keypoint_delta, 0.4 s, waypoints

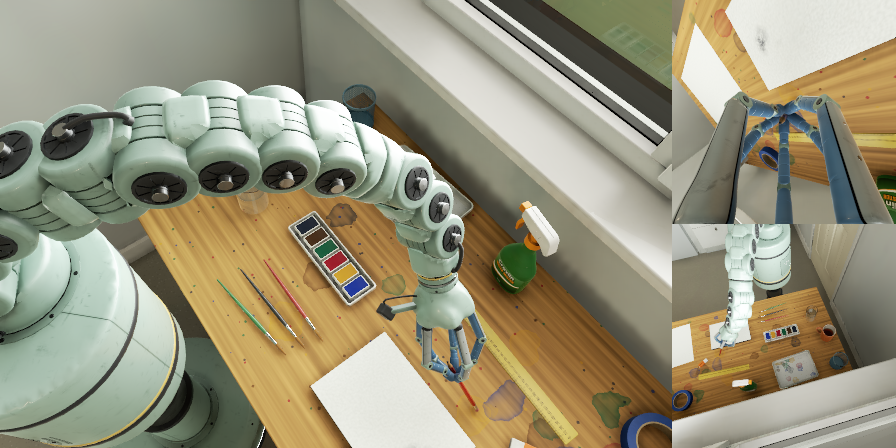R 202 857 193, 24 83 -51, 76 17 63, 4, tips 0 -6 191, 7 -2 192, 6 8 190, -5 6 190, -6 -2 191. Camera 975, 0 87 49, 100 0 0

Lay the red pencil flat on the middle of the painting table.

R491538537504500504497499498t500511495i483506492m491493496r506487494l516506492
